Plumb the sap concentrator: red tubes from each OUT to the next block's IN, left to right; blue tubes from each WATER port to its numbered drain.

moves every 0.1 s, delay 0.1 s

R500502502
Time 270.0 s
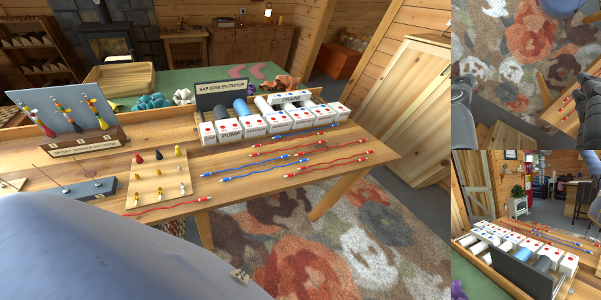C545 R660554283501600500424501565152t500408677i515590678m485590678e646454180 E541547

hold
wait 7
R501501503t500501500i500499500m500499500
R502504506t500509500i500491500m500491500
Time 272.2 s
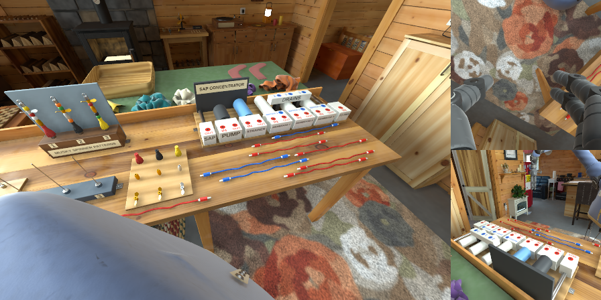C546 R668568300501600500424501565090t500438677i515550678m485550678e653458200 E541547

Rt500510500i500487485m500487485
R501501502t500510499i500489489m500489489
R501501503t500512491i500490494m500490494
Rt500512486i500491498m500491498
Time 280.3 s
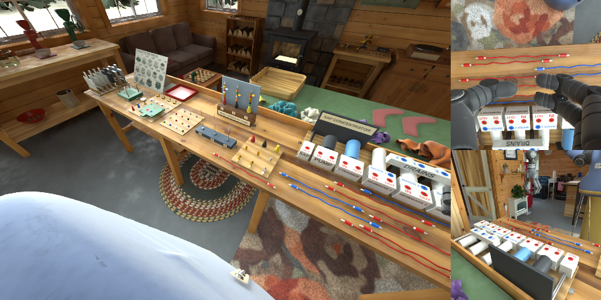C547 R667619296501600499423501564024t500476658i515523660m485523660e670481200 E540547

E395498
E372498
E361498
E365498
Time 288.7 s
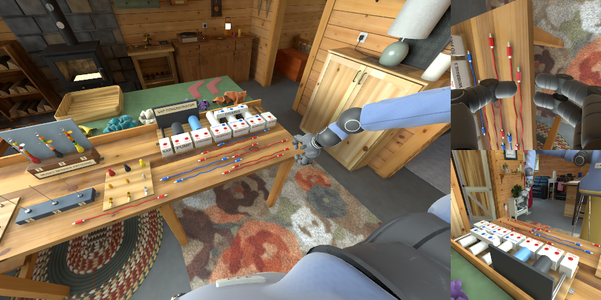C545 R597662405492585552523552418024t500476658i515523660m485523660e677522316 E484546

R503494488507501504500
R503493486508500504500
R504491482510500506500
R504490479511501507500
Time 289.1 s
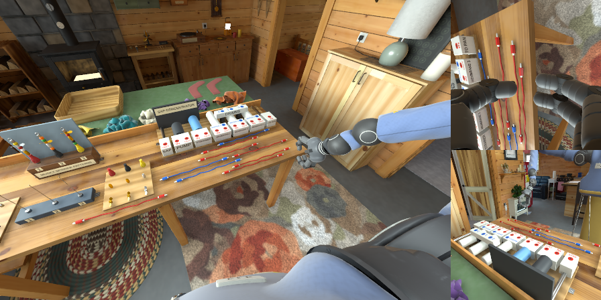C545 R598658399488579561519562424024t500476658i515523660m485523660e681519307 E484546

R505489479511501507500
R501492479512501508500
R492497478514501509500
R482506481513502509500
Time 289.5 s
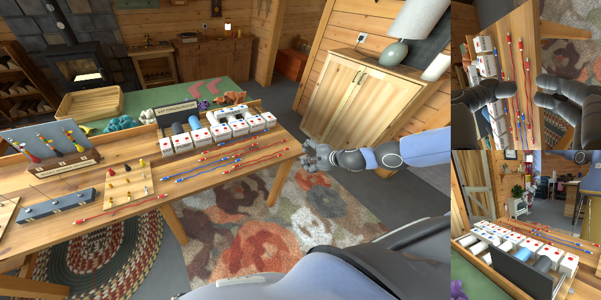C545 R599652390481566573511575435024t500476658i515523660m485523660e683514299 E484546

R472518491509502508500
R464527501506501506500
R463530510501500503500
R467529516497499500500
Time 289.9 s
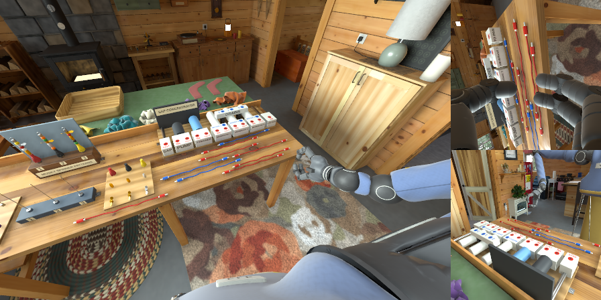C545 R588657386477553581500584445024t500476658i515523660m485523660e689539298 E484546

R478521519494499498500
R490513519491499496500
R496508519490498494500
R498508520489498493500
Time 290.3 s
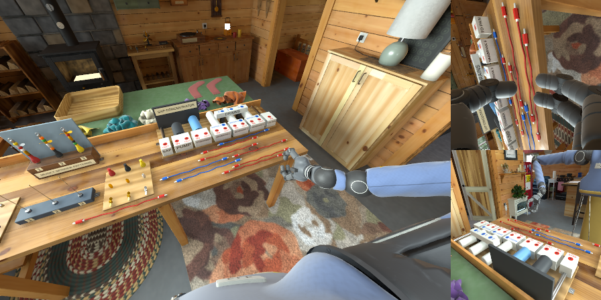C545 R578666391478560577503579439024t500476658i515523660m485523660e689557298 E484546

R501507521489498494500
R504505521489499494500
R507505522489499493500
R507505522488499492500
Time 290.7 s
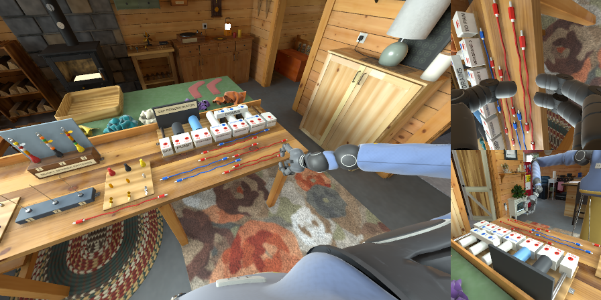C545 R578668400482572567511569429024t500476658i515523660m485523660e689564301 E484546

R507504522488499492500
R507504522489499493500
R506504520490499493500
R504504515492499494500
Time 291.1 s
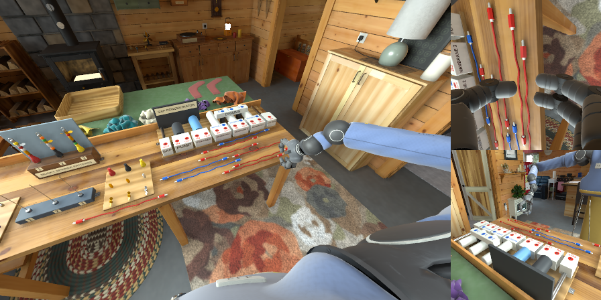C545 R582670408488583555519556419024t500476658i515523660m485523660e684579307 E484546

R502503510494500496500
R502502508495500496500
R502502509495500496500
R502503510495500497500
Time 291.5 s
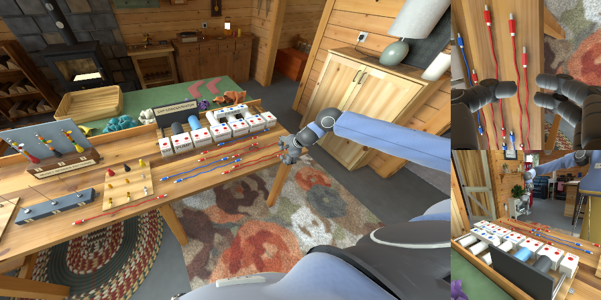C545 R583670412493588546523547415024t500476658i515523660m485523660e678589313 E484546

R502504510495500497500
R502504510495499497500
R503504511496499496500
R503504511496500496500
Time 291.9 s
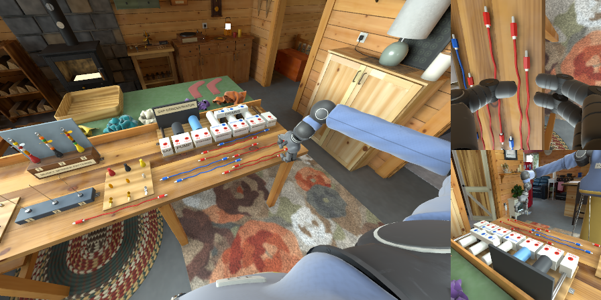C545 R584671416496592540525540412024t500476658i515523660m485523660e674595320 E484546

R503504510495500497500e490500516
R502502510495499497500e492495516
R502502510496499497500e493490516
R501503509496500497500e494482518
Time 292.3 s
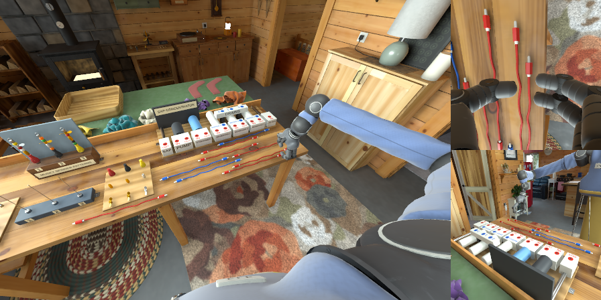C545 R585671419500594534528533410024t500476658i515523660m485523660e669597326 E484546

R502502509495500497500e494476520
R503502510495499497500e494475519
R503504510495499497500e494476518
R504505511495500496500e493475519
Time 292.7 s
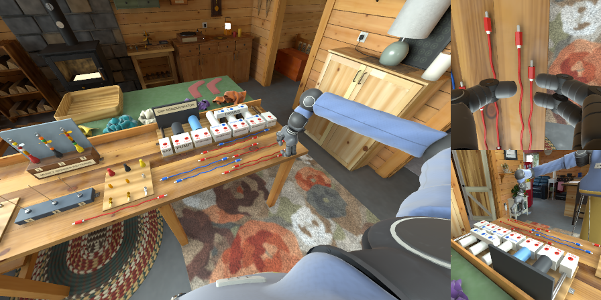C545 R586672422504596528530525408024t500476658i515523660m485523660e666590334 E484546

R504506511495500496500e492475519
R503505511495499497500e492477517
R503505511495499497500e491480516
R504505510495500497500e490480516
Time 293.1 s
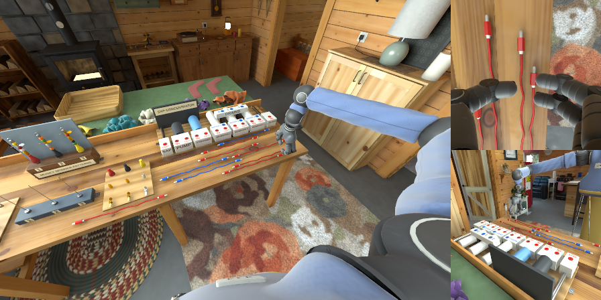C545 R587673426509597521532517407024t500476658i515523660m485523660e661582343 E484546

R503505510495500497500e489478517
R503505510496499496500e489480516
R503507511495499496500e487481517
R504512513494499496500e483485519
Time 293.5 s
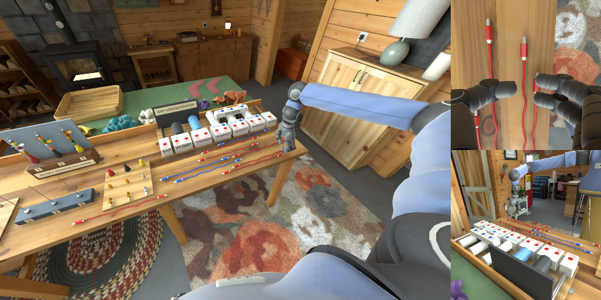C545 R588675429513598514533509406024t500476658i515523660m485523660e656574350 E484546

R504515513495500496500e484488517
R502514508497500498500e490492510
R501510503e499492502
R501506500
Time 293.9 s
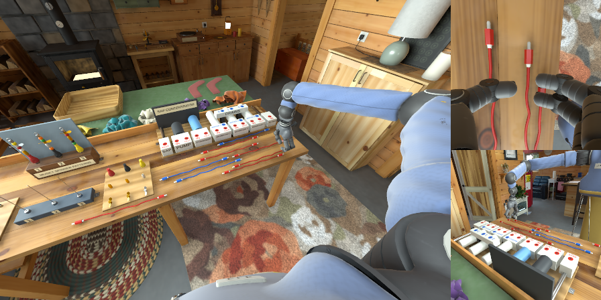C545 R590680433517598507534501406024t500476658i515523660m485523660e649571357 E484546

hold
R500501501
hold
hold
